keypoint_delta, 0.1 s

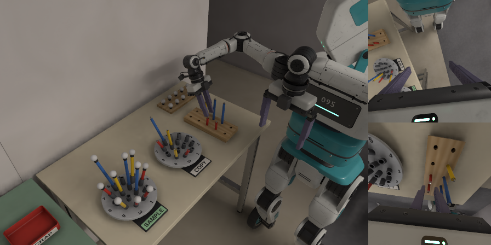R 115 877 1098, 33 91 -25, 62 -1 78, 30. L 305 632 682, 0 100 0, 66 0 -75, 128. Base. Camera 988, 0 65 76, 100 0 0

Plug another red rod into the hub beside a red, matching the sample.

R501533500498500500498501500 L500500500 B500500500
